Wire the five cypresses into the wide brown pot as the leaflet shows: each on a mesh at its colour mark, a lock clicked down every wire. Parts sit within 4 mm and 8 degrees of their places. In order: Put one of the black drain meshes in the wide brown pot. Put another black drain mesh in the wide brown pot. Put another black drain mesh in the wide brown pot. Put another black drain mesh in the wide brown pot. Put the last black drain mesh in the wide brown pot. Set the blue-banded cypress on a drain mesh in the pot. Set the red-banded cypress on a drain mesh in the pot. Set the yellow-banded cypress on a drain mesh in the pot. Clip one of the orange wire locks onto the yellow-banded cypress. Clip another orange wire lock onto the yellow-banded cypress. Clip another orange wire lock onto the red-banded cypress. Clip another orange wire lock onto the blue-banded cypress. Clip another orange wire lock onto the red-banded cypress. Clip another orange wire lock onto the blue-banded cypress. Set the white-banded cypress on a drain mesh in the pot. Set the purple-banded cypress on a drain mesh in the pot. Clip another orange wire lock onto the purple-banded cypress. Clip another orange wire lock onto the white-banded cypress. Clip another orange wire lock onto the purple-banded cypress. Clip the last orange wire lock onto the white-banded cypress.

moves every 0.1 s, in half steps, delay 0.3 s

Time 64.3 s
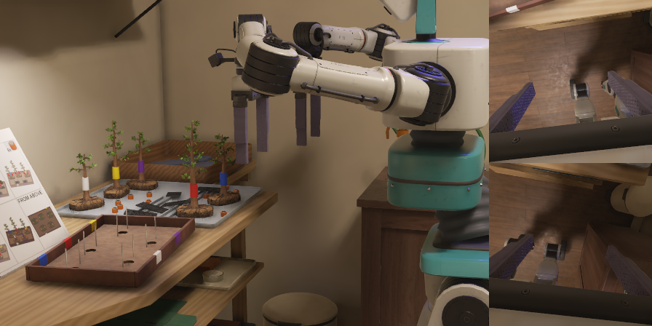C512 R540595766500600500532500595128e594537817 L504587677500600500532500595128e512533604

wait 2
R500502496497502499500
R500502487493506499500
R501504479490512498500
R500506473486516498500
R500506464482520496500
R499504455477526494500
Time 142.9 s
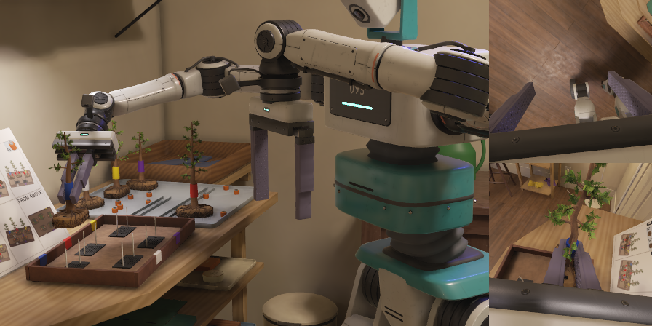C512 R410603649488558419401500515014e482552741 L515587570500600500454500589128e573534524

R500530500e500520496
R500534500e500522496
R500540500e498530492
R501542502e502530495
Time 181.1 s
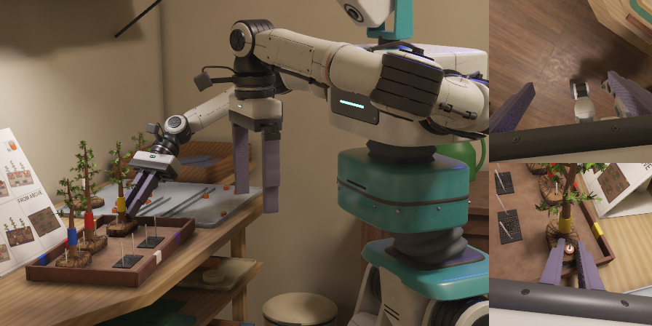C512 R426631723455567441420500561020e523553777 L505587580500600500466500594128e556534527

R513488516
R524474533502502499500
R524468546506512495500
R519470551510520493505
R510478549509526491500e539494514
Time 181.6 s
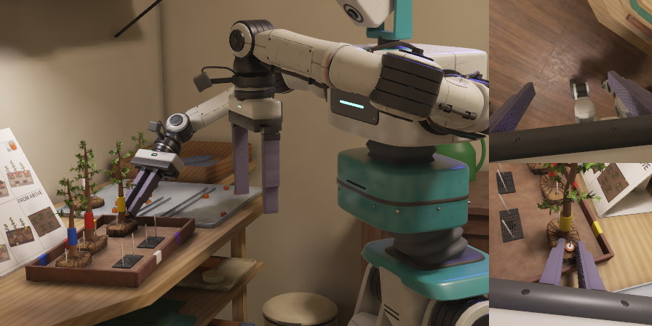C512 R428629726455567441421500561020e525553777 L505587580500600500466500594128e556534527

R501486549507528492500e527496509
R493490548505528493500e519496506
R490490550503530494500e513496503
R487494549503532494500
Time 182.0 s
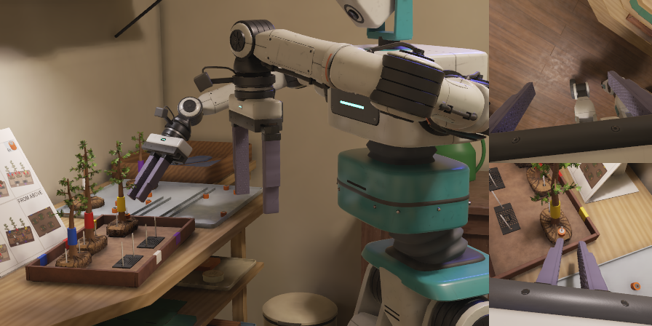C512 R431623737450573453432500573025e535550781 L505587580500600500466500594128e556534527

R484498551503532496500
R482498552502532499500
R481496555500532500500
R481494555499532503500
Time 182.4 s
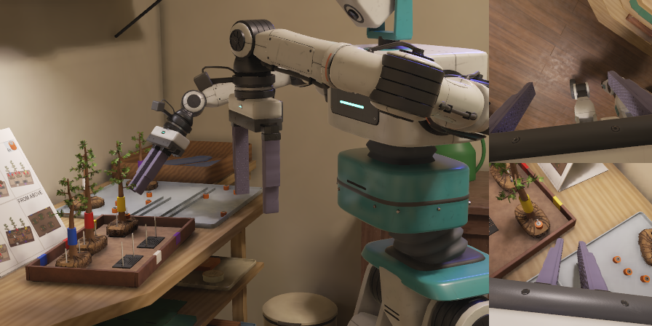C512 R429621748444577468450500587025e538549782 L505587580500600500466500594128e556534527

R481494555498534505500
R481494555497534508500
R481494555499534512500
R481494555500532513500
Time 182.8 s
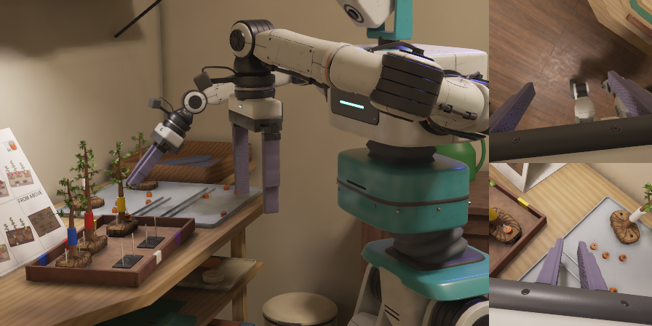C512 R425620760437576483473500596025e539549782 L505587580500600500466500594128e556534527

R482492552499532516500
R482494552500532518500
R481494550502530517500
R481496550503530519500
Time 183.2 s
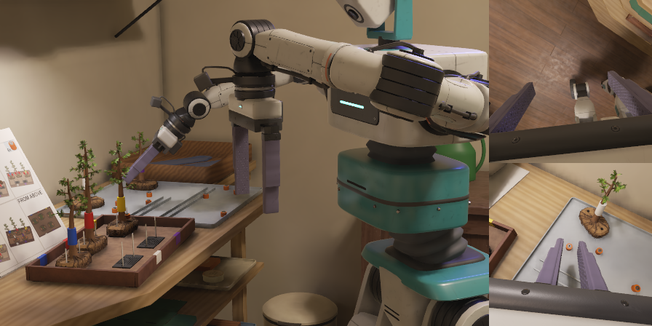C512 R420619772428570499498500600025e539548782 L505587580500600500466500594128e556534527

R478502549503530519500
R471516544504524521500
R467530540506518520500
R473532525504510512500
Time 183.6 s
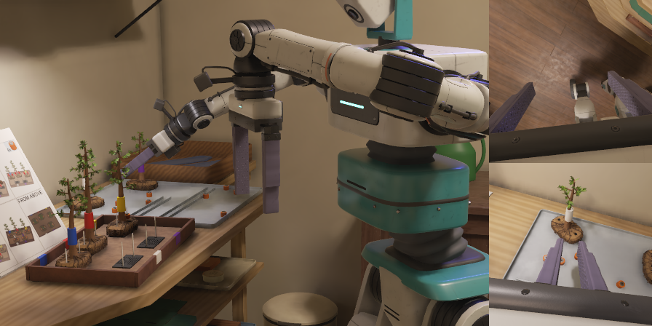C512 R416618783421559517521500598025e539549782 L505587580500600500466500594128e556534527

R483528511
R493518504
hold
hold
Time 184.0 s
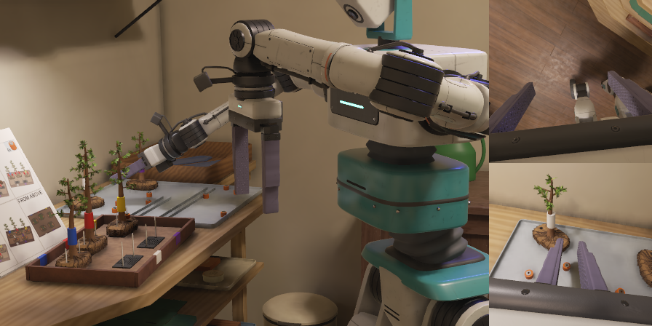C512 R410624790418550527532500595025e531552780 L505587580500600500466500594128e556534527

hold
R502508499
R502518499
R502530499
R502540499
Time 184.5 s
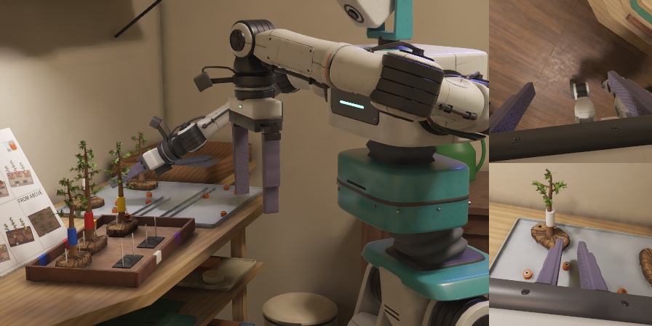C512 R410626790418550528532500595025e529553779 L505587580500600500466500594128e556534527

R500542500
R500534500
R500522500
R500512500
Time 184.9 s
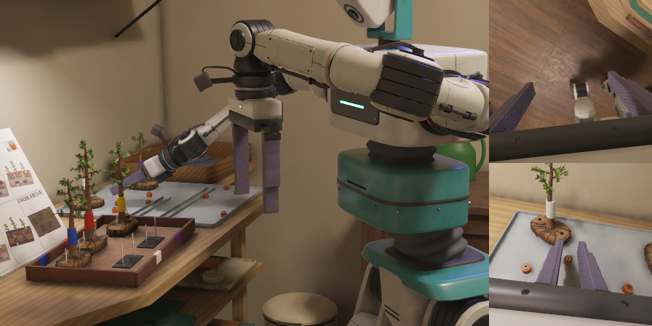C512 R410632790418550528532500595025e526554778 L505587580500600500466500594128e556534527

hold
hold
hold
R500500500500500500475
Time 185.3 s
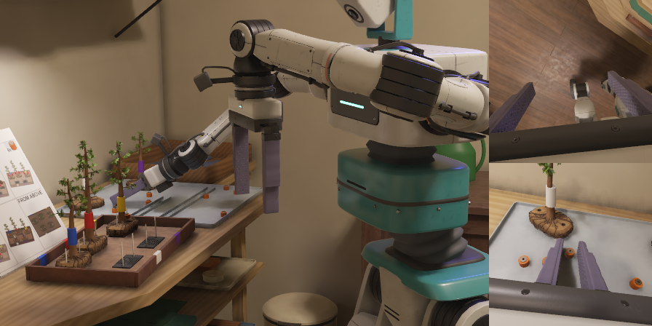C512 R410637790418550528532500595025e523555776 L505587580500600500466500594128e556534527

hold
hold
hold
hold
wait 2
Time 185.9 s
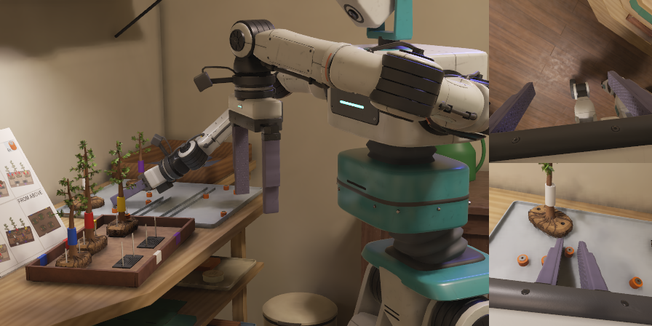C512 R410638790418550528532500595020e522555776 L505587580500600500466500594128e556534527

hold
R504478495
R513456486
R531450464500502500500
R546454440
R552466426500504500500e540496513 Le500498500
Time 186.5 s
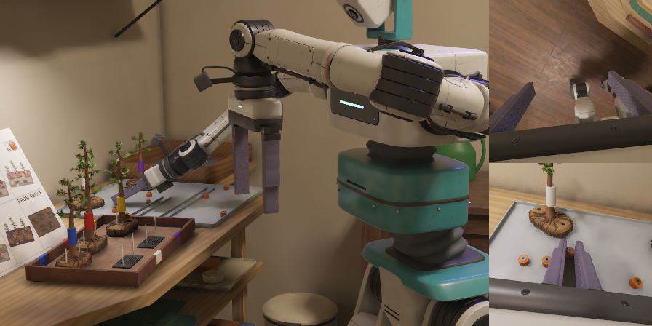C512 R410636790418550528532500595015e524555777 L505587580500600500466500594128e556534527

R552476421500506500500e526502507
R551484415500508500500
R550490413500508500500
R546490411500508500500
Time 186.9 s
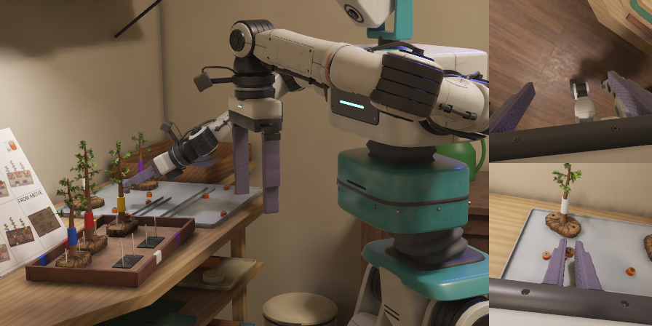C512 R420626778419550529534500594015e534552781 L505587580500600500466500594128e556534527

R543490408500506500500
R538490408500506500500
R535488407500508500500
R532488405500508500500
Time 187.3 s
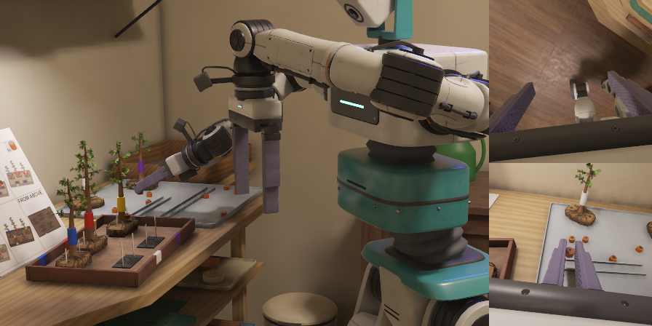C512 R431623759420550534539500592015e533552780 L505587580500600500466500594128e556533527

R527490405500508500500e410510452
R523490405500508500500e401508434
R517486403500508500500
R510486402500508500500
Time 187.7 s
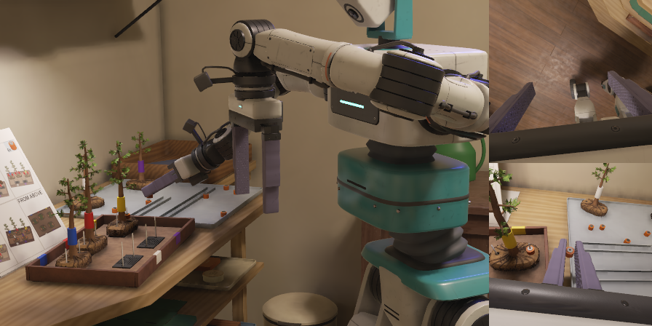C512 R439620738422550538544500590015e519554775 L505587580500600500466500594128e556533527

R497488407500508500500
R465492428500506500500
R436500454500506500500e461500441
R424512488e482492473
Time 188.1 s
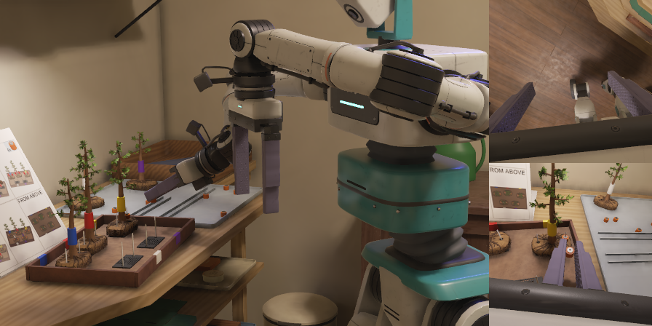C512 R443617717425550543549500587015e498557758 L505587580500600500466500594128e556533527

R427522515
R444520527
R465514523
R482508514500500500500
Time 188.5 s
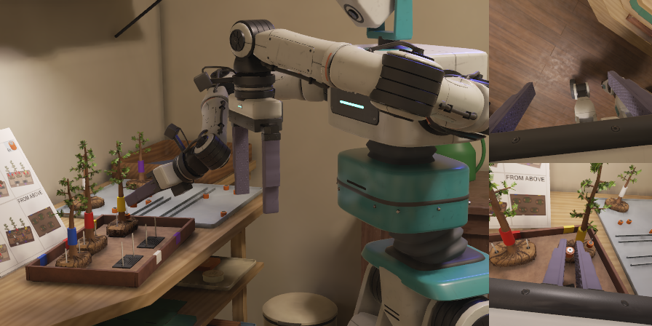C512 R431617706427550547554500584015e488558745 L505587580500600500466500594128e556533527

hold
R500500500
hold
hold
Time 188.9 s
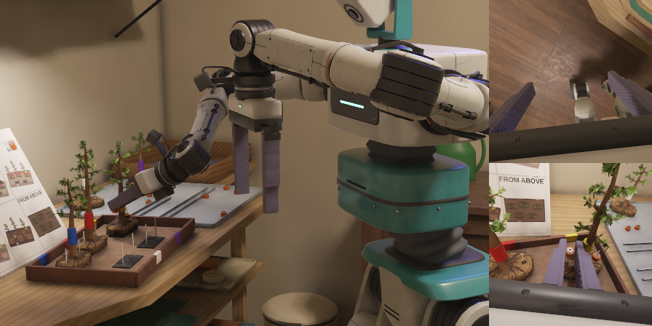C512 R423621710427550546553500585015e489558746 L505587580500600500466500594128e556533527

R502504499
R501508497
R499516498
R500524500
R502532499
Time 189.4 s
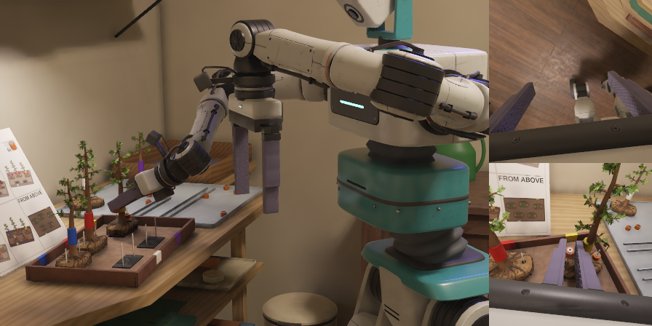C512 R423621710427550546553500585015e489558746 L505587580500600500466500594128e556533527

R502538499
R502536499
R502534499e495506491
R505542497e496512488
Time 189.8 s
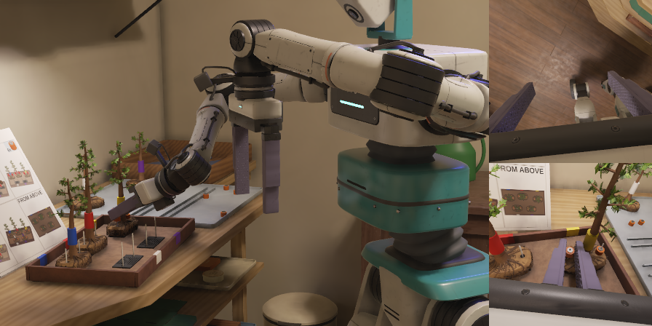C512 R423627710427550547554500584015e489561745 L505587580500600500466500594128e556533527

R505552497e500514496
R505552497
R505550497
R505544497
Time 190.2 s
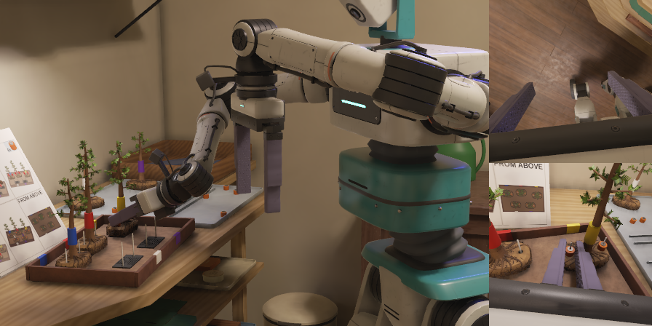C512 R423630710425546548554501584016e488563742 L505587580500600500466500594128e556533527

R504536498
R502520499
R502506499
R502498499
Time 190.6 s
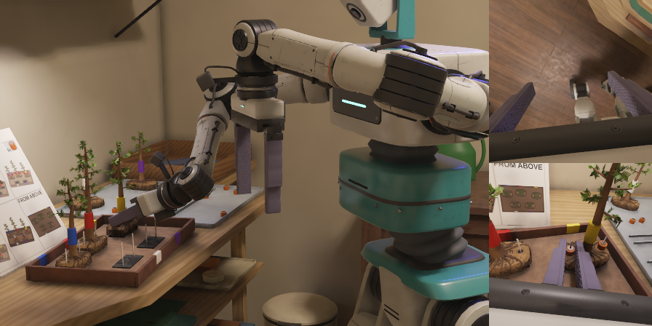C512 R423630710425545549555501584015e487564741 L506587580500600500466500594128e556533527

R500494500
hold
R500492500
hold
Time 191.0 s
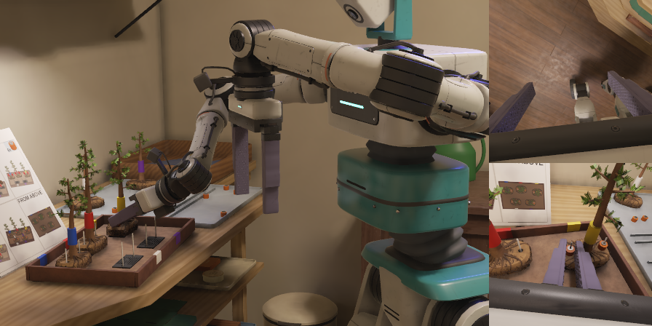C512 R423630710427550546553500585015e488563743 L505587580500600500466500594128e556534527

hold
R500496500501500502510
R500498500501500502506
hold
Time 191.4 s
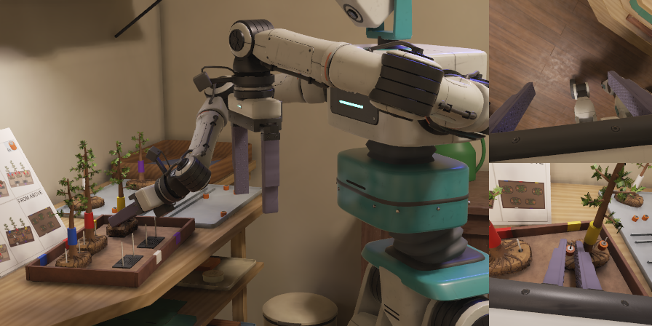C512 R423630710427551546553500585014e489562744 L505587580500600500466500594128e556533527

hold
hold
hold
R502504499
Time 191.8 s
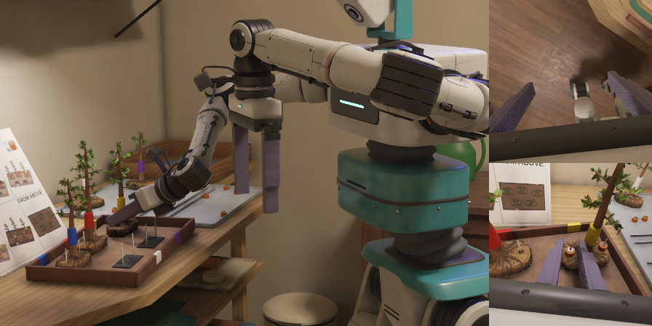C512 R422630710427550546553500585022e489562744 L505587580500600500466500594128e556533527

hold
hold
hold
R518488491
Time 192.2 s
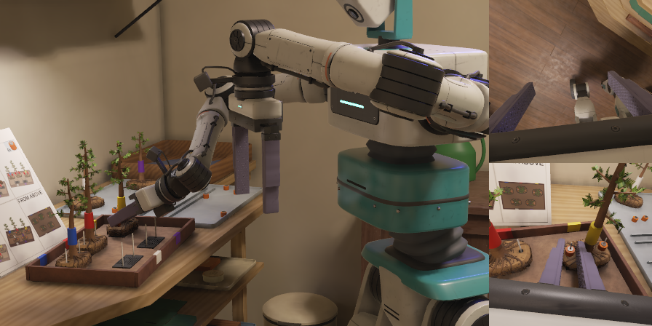C512 R423630710427550546553500585020e488563744 L505587580500600500466500594128e556533527

R536472483500500500505
R556460491500502500500e502484508
R570458509e509482518
R564468541500504500500
R551480573500506500500
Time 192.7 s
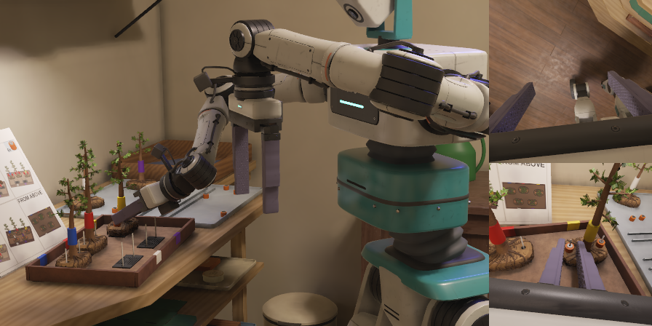C512 R427627708427550546553500585020e489562744 L505587580500600500466500594128e556533527

R529488591
R508490597500504500500
R488492599500506500500
R473492595
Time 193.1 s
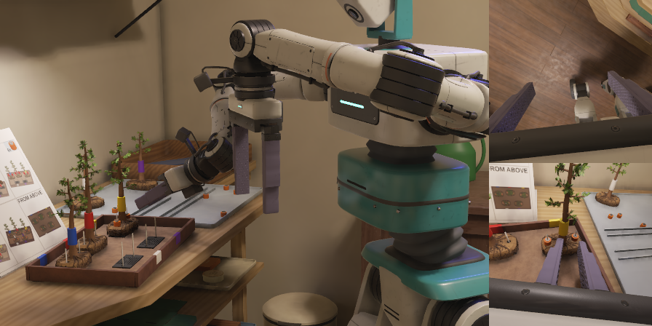C512 R440620716428550548555500583025e495558754 L505587580500600500466500594128e556533527

R459494591502504499500
R452494586501506502500
R445494580
R441496578500504500500
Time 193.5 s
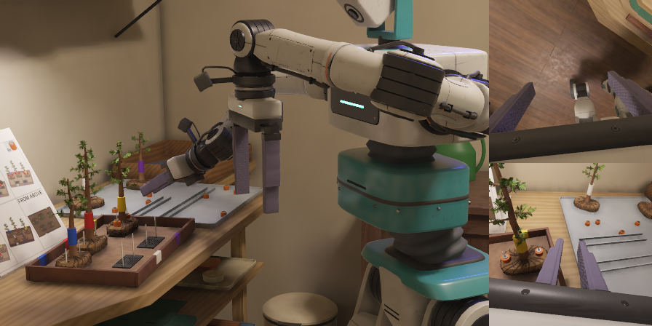C512 R438618738429550550558500582025e510555769 L505587580500600500466500594128e556533527

R438500575500504500500
R435508570500504500500
R439522561e479496490
R450536546
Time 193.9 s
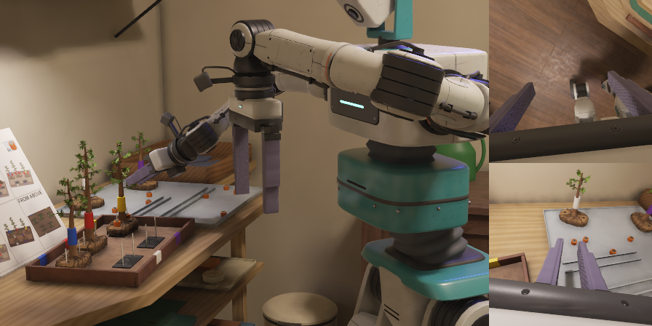C512 R426617756431550553561500579025e517554774 L505587580500600500466500594128e556533527

R467536528
R484534513
R493520504500500500500
hold
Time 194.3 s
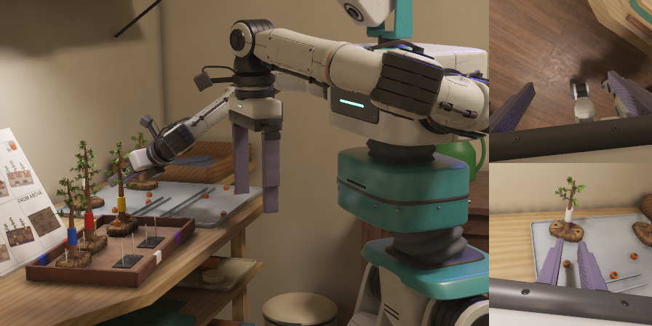C512 R413621770432550554562500578025e514554772 L505587580500600500466500594128e556533527

hold
hold
R499508498
R501516497
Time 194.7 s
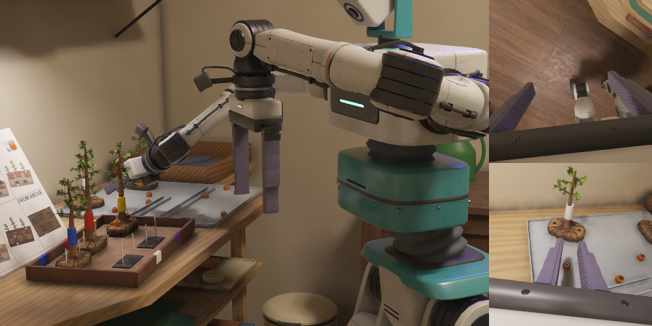C512 R411626772432550554562500578025e512555770 L505587580500600500466500594128e556533527

R501530497
R502540499
R502542499
R500536500
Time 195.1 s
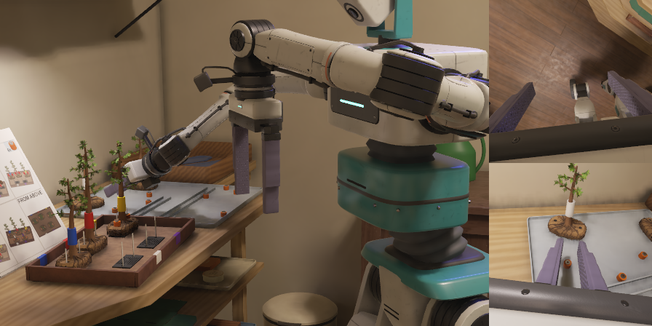C512 R411628772432550554562500578025e511555770 L505587580500600500466500594128e556533527

R500522500
R500512500
hold
hold
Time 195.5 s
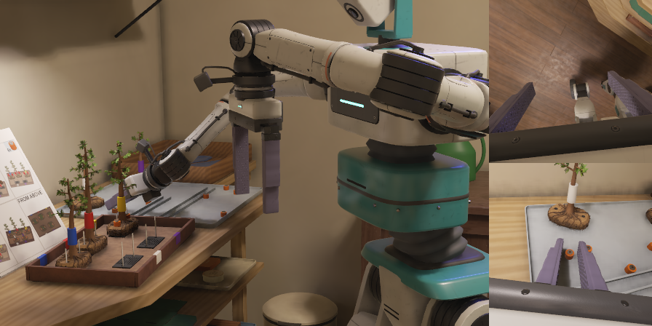C512 R411637772432550554562500578025e508558767 L505587580500600500466500594128e556533527

R500500500500500500475
hold
hold
hold
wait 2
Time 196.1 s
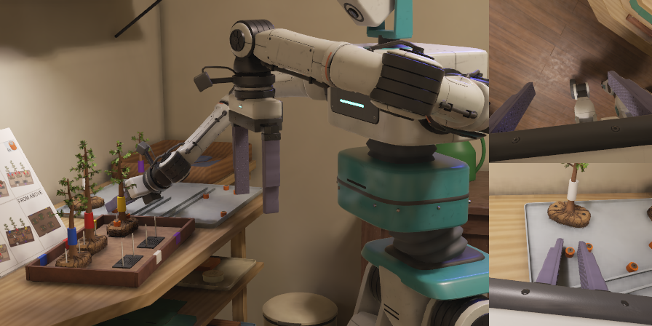C512 R411637772432550554562500578025e508558767 L505587580500600500466500594128e556533527

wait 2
R504478495
R511456486
R526448464500494500500
R542454438500486500500
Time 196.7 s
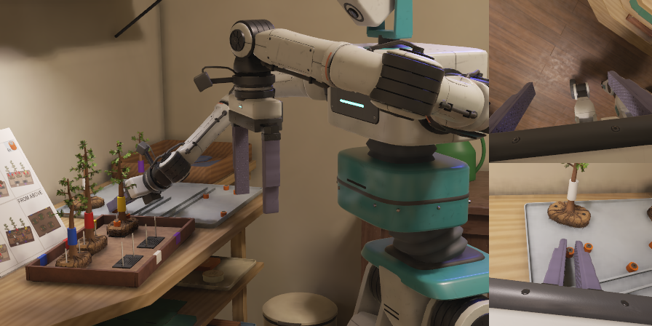C512 R411637772432550554562500578014e508558767 L505587580500600500466500594128e556533527

R547464422500480500500
R547474413500476500500
R547484408500474500500
R544488407500474500500
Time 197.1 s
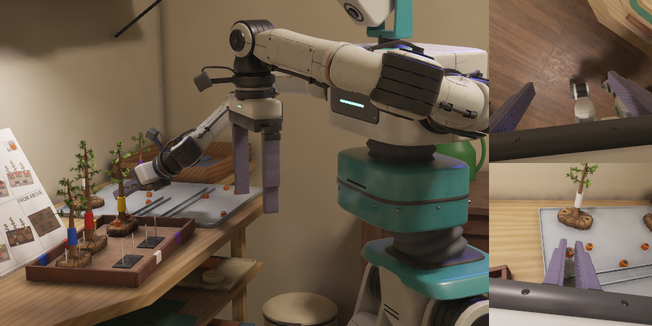C512 R418626761428550549556500583014e514555771 L505587580500600500466500594128e556533527

R539486406500474500500
R537486402500472500500
R531488399500472500500e483500493
R525488397500474500500e473498487
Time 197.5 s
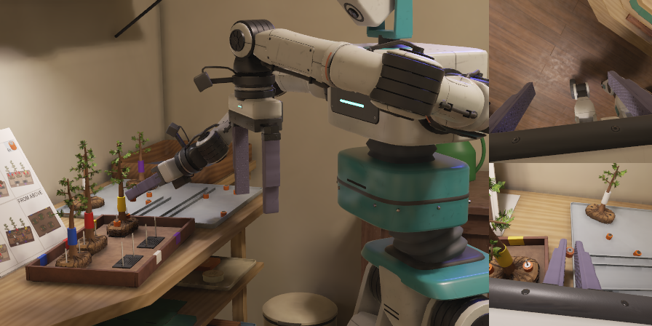C512 R429622741420550534539500592014e518555774 L505587580500600500466500594128e556533527

R518484396500474500500e468502481
R516488395500472500500e463500476
R504486394500472500500
R487486401500474500500
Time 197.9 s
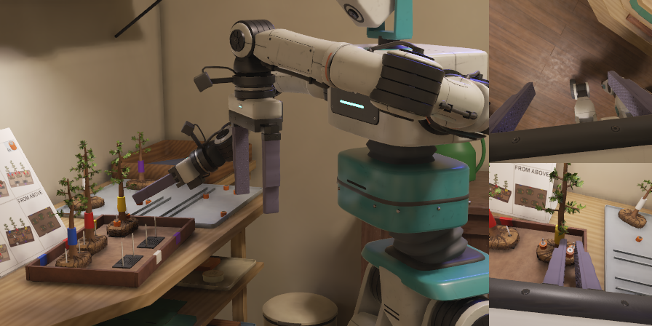C512 R435619718415550517519500598014e515555772 L505587580500600500466500594128e556533527

R456492424500474500500
R427500450498474501500
R416512473498480501500
R420520489500490500500
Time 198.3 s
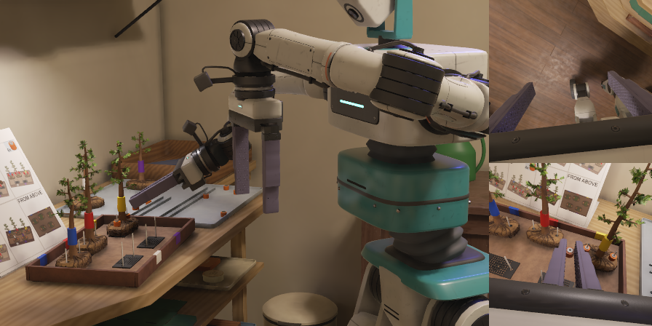C512 R434616696413550499499499600014e506555766 L505587580500600500466500594128e556533527

R440520497500496500500e479496481
R462516500e486500487
R480506501e495504494
Re496496497
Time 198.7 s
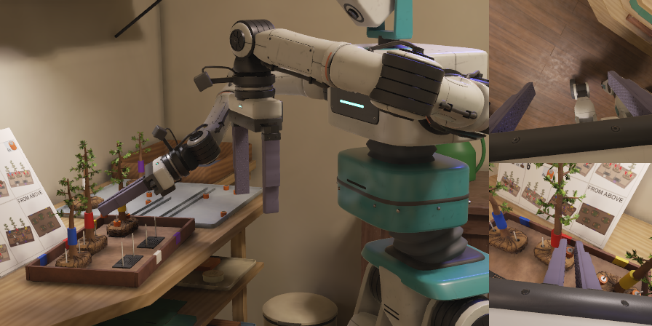C512 R417619690414550489487500599014e502555762 L505587580500600500466500594128e556533527

R498500501
hold
hold
R500504500
